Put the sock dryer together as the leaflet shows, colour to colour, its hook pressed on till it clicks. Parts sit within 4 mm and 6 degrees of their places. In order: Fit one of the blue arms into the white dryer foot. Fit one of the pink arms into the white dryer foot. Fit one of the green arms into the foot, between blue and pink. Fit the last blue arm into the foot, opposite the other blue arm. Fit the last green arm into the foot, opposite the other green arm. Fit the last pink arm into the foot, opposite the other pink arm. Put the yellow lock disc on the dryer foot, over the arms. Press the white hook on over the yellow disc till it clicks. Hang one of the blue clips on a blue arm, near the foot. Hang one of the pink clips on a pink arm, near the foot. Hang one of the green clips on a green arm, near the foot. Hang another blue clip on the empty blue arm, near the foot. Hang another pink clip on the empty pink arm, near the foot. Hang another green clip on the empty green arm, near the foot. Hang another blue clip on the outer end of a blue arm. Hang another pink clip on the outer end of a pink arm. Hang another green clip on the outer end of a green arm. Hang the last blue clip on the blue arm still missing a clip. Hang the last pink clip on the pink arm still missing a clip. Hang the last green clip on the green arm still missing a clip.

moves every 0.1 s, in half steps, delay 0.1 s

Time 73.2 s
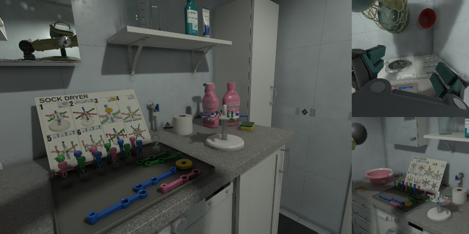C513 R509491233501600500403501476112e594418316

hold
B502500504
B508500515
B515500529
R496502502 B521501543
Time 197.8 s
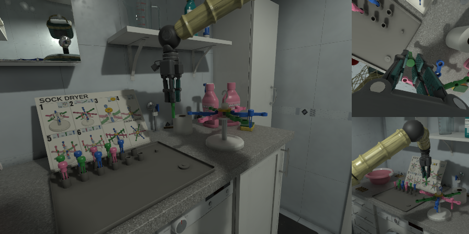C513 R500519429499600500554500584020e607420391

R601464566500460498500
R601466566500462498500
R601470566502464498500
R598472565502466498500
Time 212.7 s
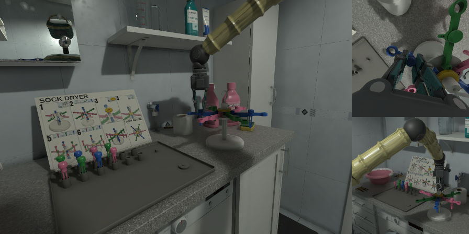C513 R526536444500600500599500485020e615416390

hold
hold
hold
R500494498
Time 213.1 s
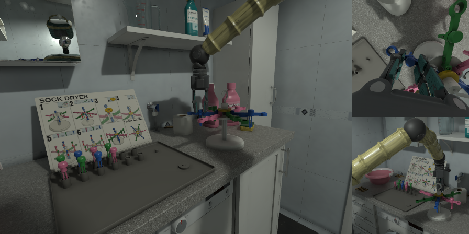C513 R526536444500600500599500485033e615417390

R498480498
R493466495
R478462483500498500500
R456464469500494500500
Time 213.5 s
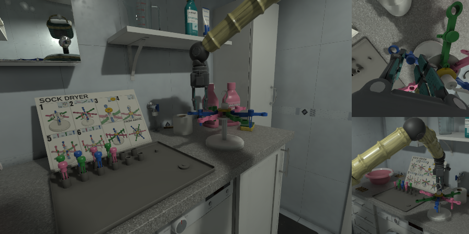C513 R525531444499600500599501485033e615414389

R428476452500488500500
R408490441500484500500
R399500434500482498500
R397506432500478500500
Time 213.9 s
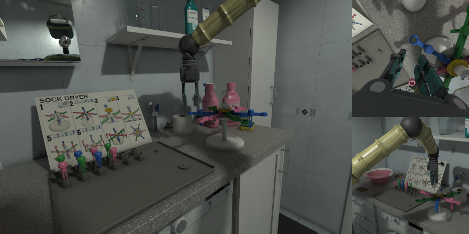C513 R509527433500600500600500495033e602413386

R397510432500476500500e420508485
R399514434500474500500e417512484
R399516434500474502500e419516483
R401520433500474502500
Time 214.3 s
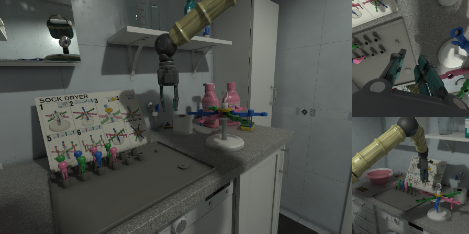C513 R486530418500600500599500514033e584415383

R401520433500474500500
R399522434500476500500
R399526434500478502500
R404530435500480502500
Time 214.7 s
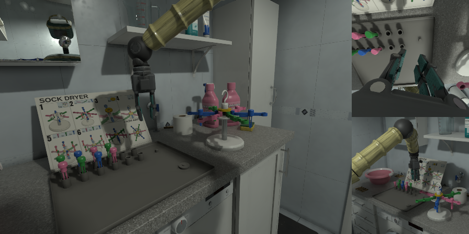C513 R464535404501600500595499532033e565422379

R412532440500482502500
R419536447500486502500e426538471
R439540461500490502500
R458540471500494502500
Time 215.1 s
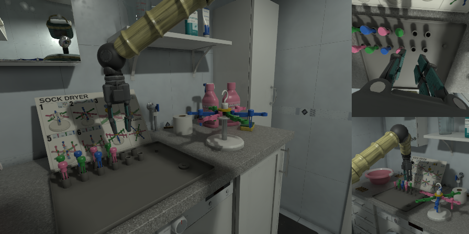C513 R445542391500600500590500544033e549431373

R478530486
R493520495
R500512500500500500500
R500506500
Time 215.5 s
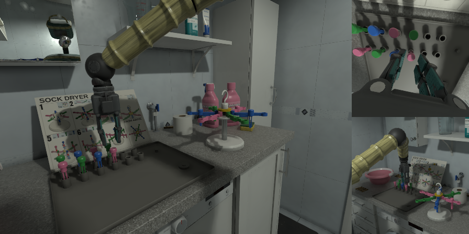C513 R441548389500600500589500545033e546435372

hold
R500500500
hold
hold
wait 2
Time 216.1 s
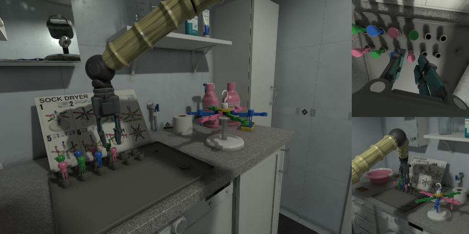C513 R441549389500600500589500545033e546435372

R502500500
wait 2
R500500500
hold
R500502500
R500512500
R502524498
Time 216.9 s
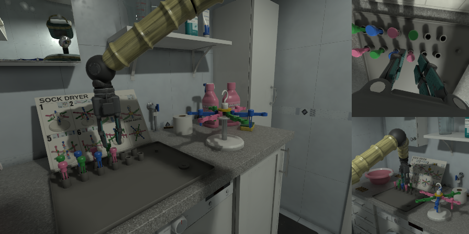C513 R441550389500600500589500545033e546436373

R502528498
R500524500
R500516500
R500510500
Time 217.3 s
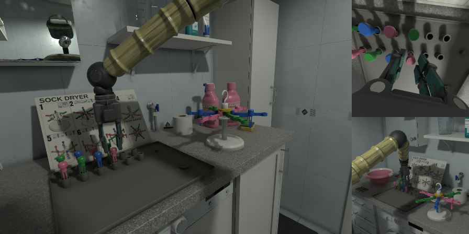C513 R441555389500600500589500545033e545439373

hold
hold
R500500500500500500468
hold
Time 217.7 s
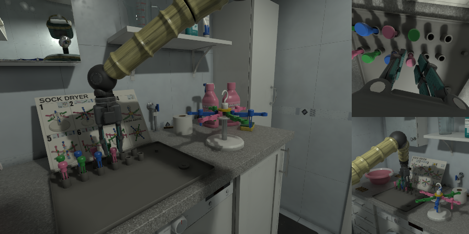C513 R441556389500600500589500545033e545439373

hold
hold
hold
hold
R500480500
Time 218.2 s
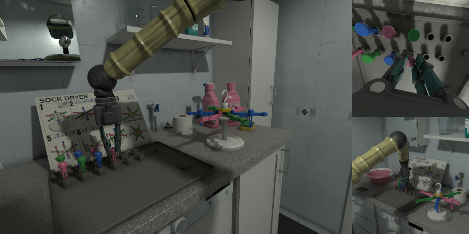C513 R441556389500600500589500545020e545439373

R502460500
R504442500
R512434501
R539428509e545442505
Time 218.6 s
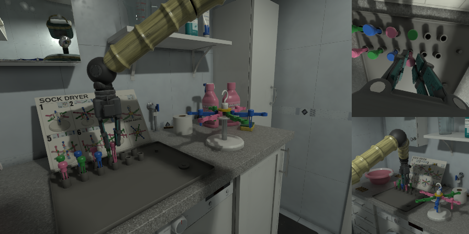C513 R442547389500600500589500545022e548432373

R569428520
R592430527
R607436532
R613442533500498498500
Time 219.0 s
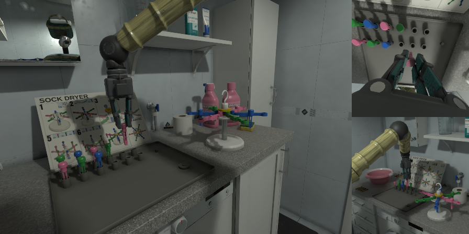C513 R458532393499600500589501545020e567418377

R615448533
R615450533498498498500e611454515
R617452534e612460513
R619454534
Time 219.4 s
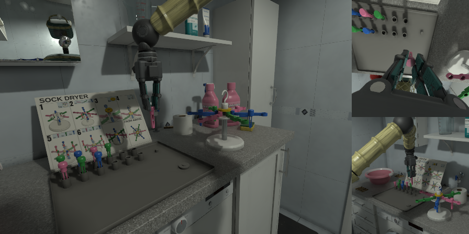C513 R483520401499600500588501547020e592407381

R619456534500498498500
R617458534
R615464533
R607472532
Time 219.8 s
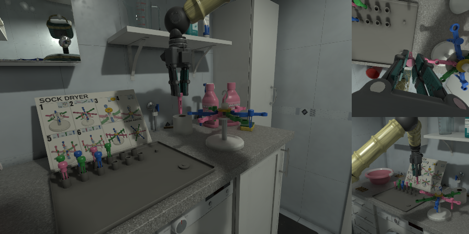C513 R508511408499600500588501548020e619403382

R596480529
R577492523
R560504517
R540512511
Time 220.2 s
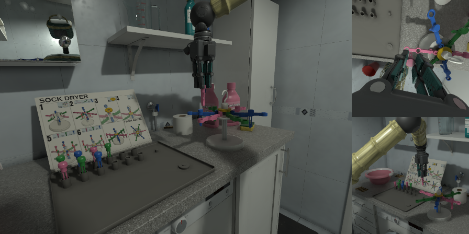C513 R528507413499600500588501548020e636404382

R521516506
R508514501
R502508500
hold
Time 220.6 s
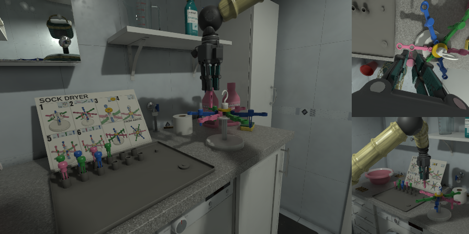C513 R532510415500600500588500548020e638405382

hold
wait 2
R498500498
R498498498
R498498498
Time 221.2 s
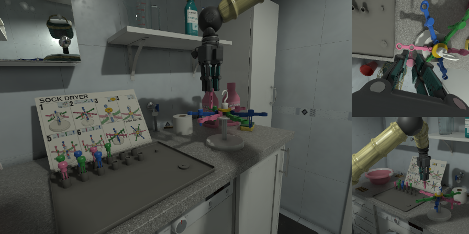C513 R532511415500600500588500548020e638405382

hold
hold
R497506506502498500500
R493514513
R493522513
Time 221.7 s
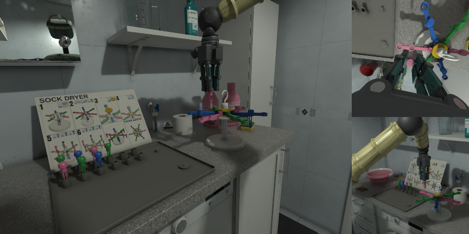C513 R532511416500600500588500548020e637406383

R495530509
R498538504
R500546500
R500554498
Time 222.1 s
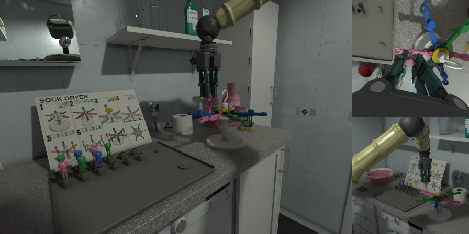C513 R531519417500600501588500548020e634409385

R500556498
R500550498
R500542498
R500530500e486506504
